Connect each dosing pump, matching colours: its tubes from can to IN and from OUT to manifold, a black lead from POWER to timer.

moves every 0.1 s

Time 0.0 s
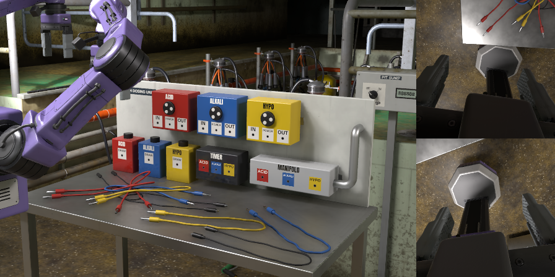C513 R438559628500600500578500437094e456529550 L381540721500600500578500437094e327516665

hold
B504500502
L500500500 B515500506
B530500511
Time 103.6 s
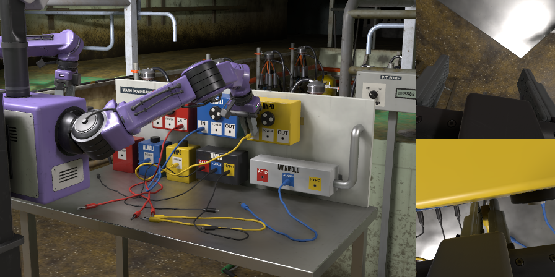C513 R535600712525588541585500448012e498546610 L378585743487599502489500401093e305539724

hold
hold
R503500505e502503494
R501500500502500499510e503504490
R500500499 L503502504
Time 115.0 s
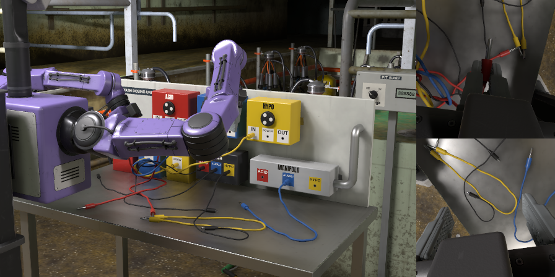C513 R508588654487598517578500562093e499572572 L451604693553582480464500407013e345560735

L497488556500458500500e480468494
L496493558500458500500e486471492
L496496558500457500500e493474491
L495498558500457500500e498475489
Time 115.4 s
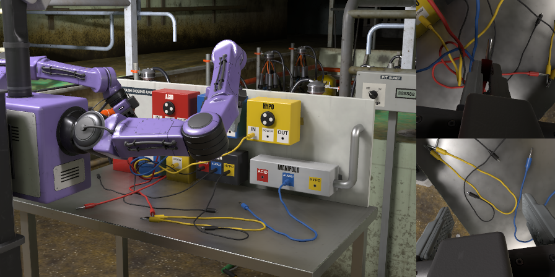C513 R508588654487598517578500562093e499572572 L450601714557582508515500401013e338550733

L494499558500457500500e504476488
L493500558501457501500e509478487
L493500557501458501500e515481487
L494500555501459500500e519485487
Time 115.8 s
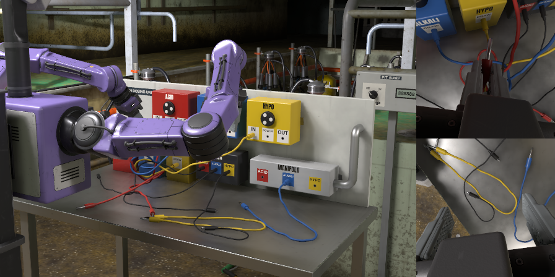C513 R508588654487598517578500562093e499572572 L448601734545582536562500422013e341542728

L495500552500463500500e521489488
L499500545500472500500e521496491
L504500538500481500500e519502495
L507500527
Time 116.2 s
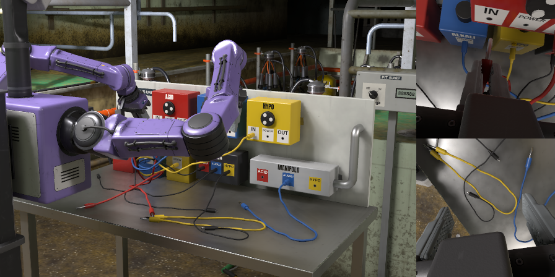C513 R508588654487598517578500562093e499572572 L448601750531582548585500447013e348540725

L506500517
L504500508
hold
L500500500500500500500
hold
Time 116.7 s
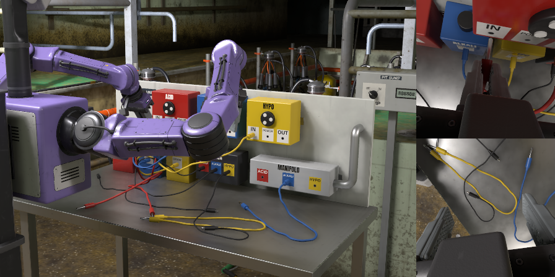C513 R508588654487598517578500562093e499572572 L449601753530582549585500448013e350541725

hold
L501500501
L502499503
L504499507
L505500509
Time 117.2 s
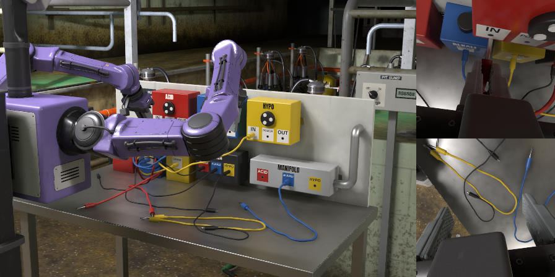C513 R508588654487598517578500562093e499572572 L450601754530582549585500448013e351541725

L504500508
hold
hold
hold
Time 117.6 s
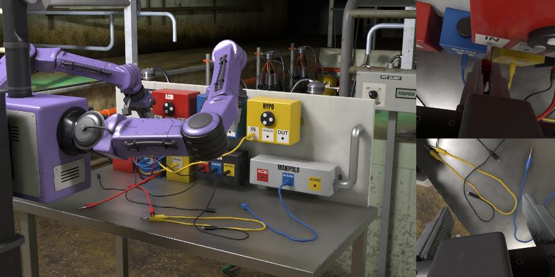C513 R508588654487598517578500562093e499572572 L451601756530582549585500448013e352542725

hold
L502500505
L506500510
L509500514
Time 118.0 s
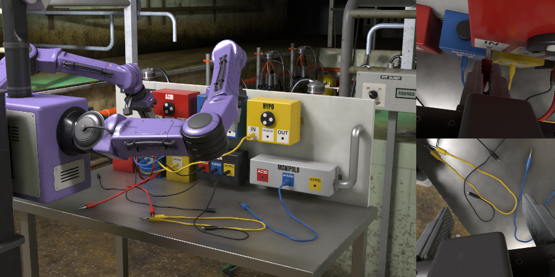C513 R508587654487598517578500562093e499572572 L452601758530582548585500448013e352543725

L510500516e510510502
L510500518
L511500519
L510501519
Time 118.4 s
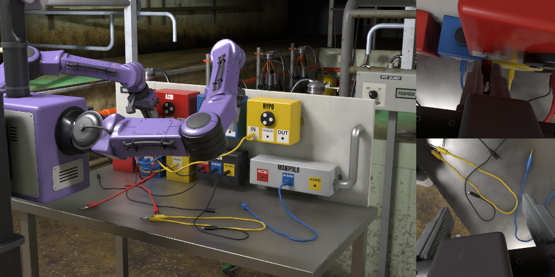C513 R507587653488598517578499562093e499572572 L454601761529583547585500448013e355546726

hold
hold
hold
L501500504
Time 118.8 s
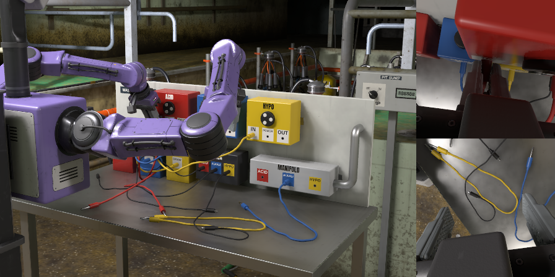C513 R507587653488598517578499562093e499572572 L454601761529583547585500448012e356546725

L498500498
L497500497
hold
hold
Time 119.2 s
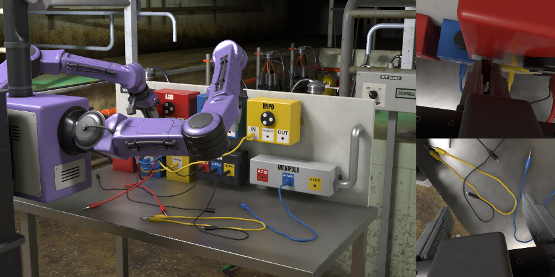C513 R508588654487598516578500562093e499572572 L454602761530582549585500448012e354544726

hold
hold
hold
hold
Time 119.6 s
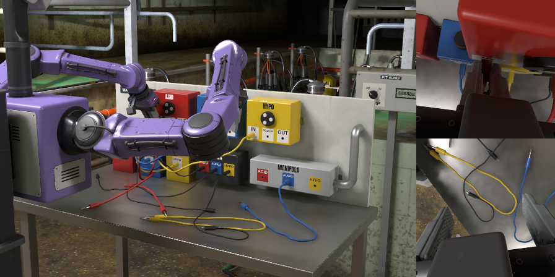C513 R508588654487598516578500562093e499572572 L454602761530582549585500448012e354544726

hold
hold
hold
hold
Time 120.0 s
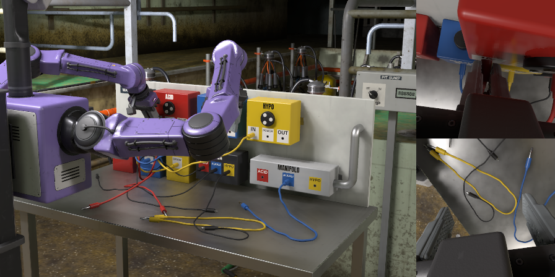C513 R508588654487598516578500562093e499572572 L454602761530582549585499448012e354544725

hold
hold
hold
hold
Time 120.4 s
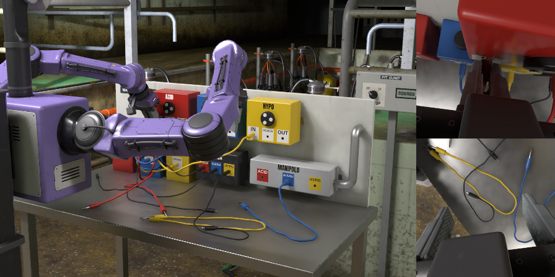C513 R508588654487598516578500562093e499572572 L454602761530582549585499448012e354544725

hold
hold
L499499499500500500500
hold
hold
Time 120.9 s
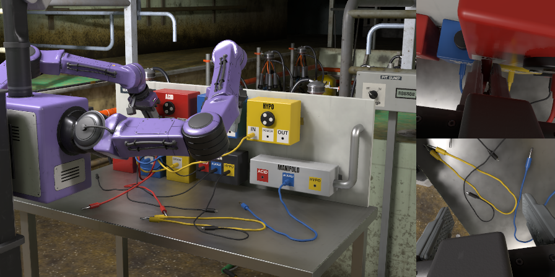C513 R508588654487598517578500562093e499572572 L454602761530582549585499448012e355545725

hold
L500500500
hold
hold
hold
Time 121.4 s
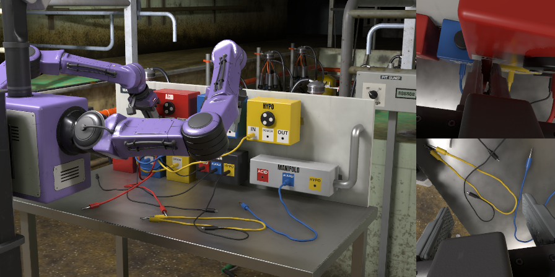C513 R508587654487598517578500562093e499572572 L454602761530582549585499448012e355545725

R499501500500499500460 L499500500500500500517
R496503502500494500460 L498500499
R492507504500488501460 L498499498
R486513508500477501460 L498499498
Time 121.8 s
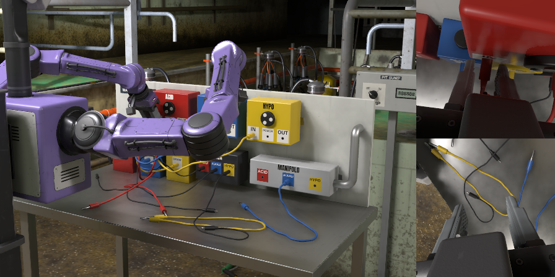C513 R507589655486598516574500567053e499571572 L454602761530582549585499448029e354544725

R480518511500468501460 L499499498
R476523513500461500483 L497495496500500501500
R473525513501458501500 L495490493
R473525513501456501500 L488481486499499501500
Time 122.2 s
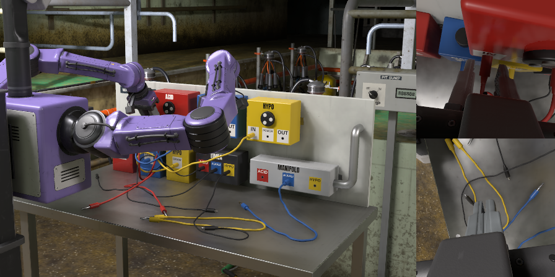C513 R499596659480598508539501592003e500568575 L453600759530582549585500448029e354543725

R473525513501456501500 L479477480498497501500
R473525514501456501500 L464478478495494503500e473479496
R473525514500456501500 L450485478492490505540e465481498
R474525514500456501500 L436493480488487506540e458484499
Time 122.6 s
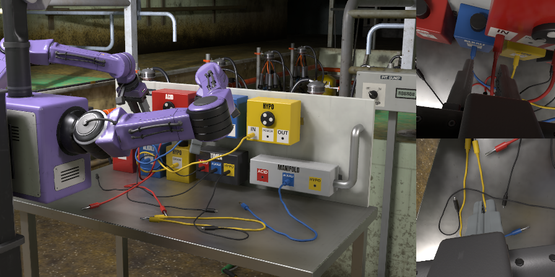C513 R489605664477597496486500599003e502563583 L442593752525585547588500453047e345536724

R475525514500456501500 L428498481485484506540e453485498
R475525513500456501500 L424500481483483506524e449489497
R475524514501456501500 L424500480483482506500e448492496
R475525514500456501500 L426500480483483506500e448496494
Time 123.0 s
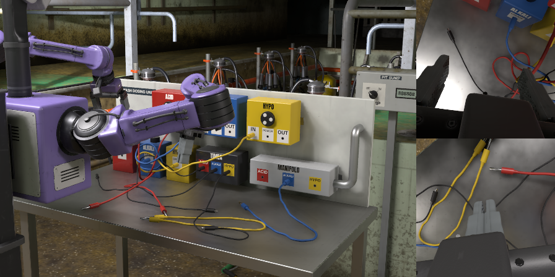C513 R480614669482597484436501577003e503559594 L417592745512593534596499471094e327532723

R476525514500456501500 L431501481484484505500e450500493
R477526514500456501500 L445501485487488504500e459503494
R477525515500456501500 L462501489490491503500
R478524515500458501500e499508536 L479500494494495502500
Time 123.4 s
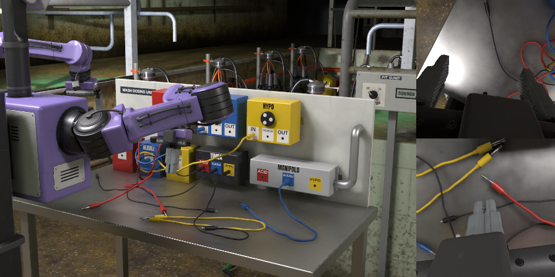C513 R472623674492597476405500533003e503558608 L396592740503598520599499486094e311532721

R480523514500461500500
R484519511500469500500
R489513508500478500500
R494506504500488500500
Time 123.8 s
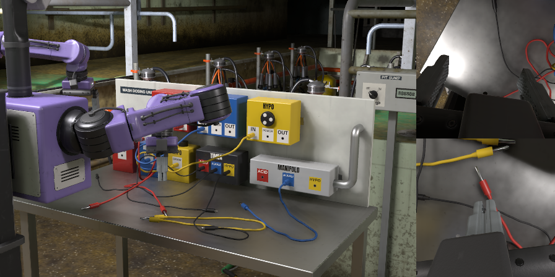C513 R466630678502596474400500492003e502561619 L394592739502599517599500489094e310532720

hold
hold
R500500500
hold
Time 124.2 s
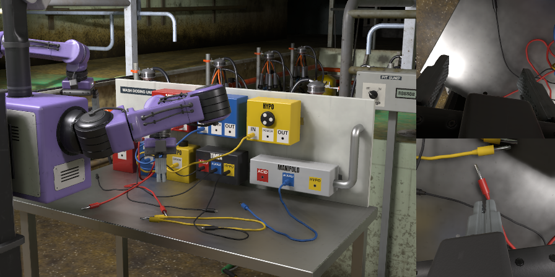C513 R465631679504597474401500487003e502561620 L394592739502599517599500489094e310532720

R500501500500500500527
R500508497497500500500
R501517494494501500500
R502531490488501499500
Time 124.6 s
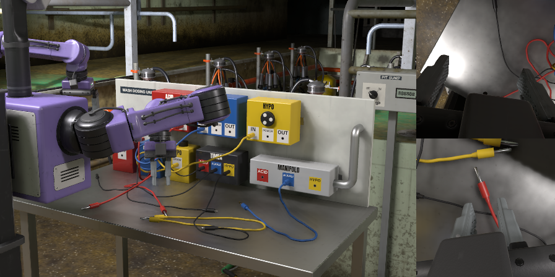C513 R465635677503595470401500488030e502562622 L394592739502599517599500489094e310532720

R503541487485502498500
R502541488486501498500e495519524
R502535491490501498500
R501523495495500499500
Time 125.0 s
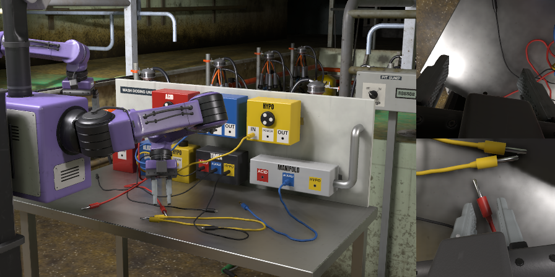C513 R466648674505589455401500489030e500568629 L394592739502599517599500489094e310532720

R501514497
R500506499500500500500
hold
hold
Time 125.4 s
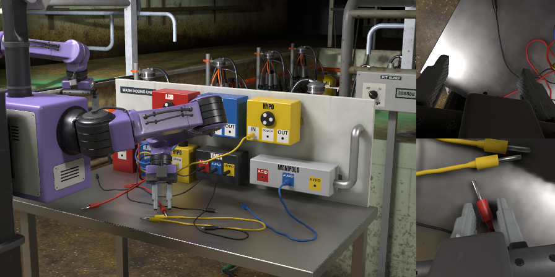C513 R466651673505589454401500489030e500570630 L394592739502599517599500489094e310532720

R500500500500500500469
hold
L500500500
hold
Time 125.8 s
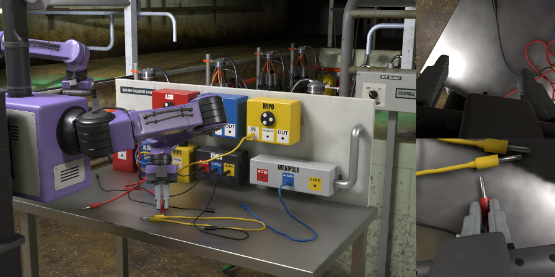C513 R466651673505589454401500489012e500570630 L394592739502599517599500489094e310532720

hold
hold
R500491500
R500479499
R500458498
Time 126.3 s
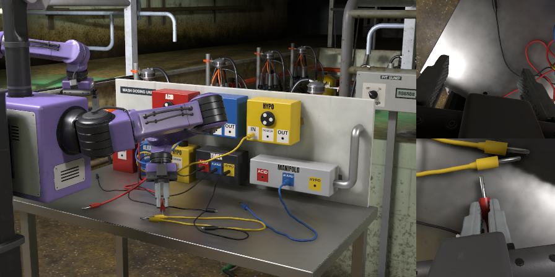C513 R466648673505589454401500489012e500568630 L394592739502599517599500489094e310532720

R500442496
R501430494499503500500e497461481
R504425493499508500500e496461476
R508427494498517500500
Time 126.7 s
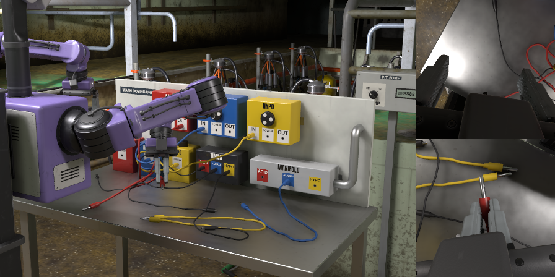C513 R467626671504589454400500492012e500555623 L394592739502599517599500489094e310532720

R510432496498526500500
R512442498498535501500
R513449500498540501500
R515456502498543501500
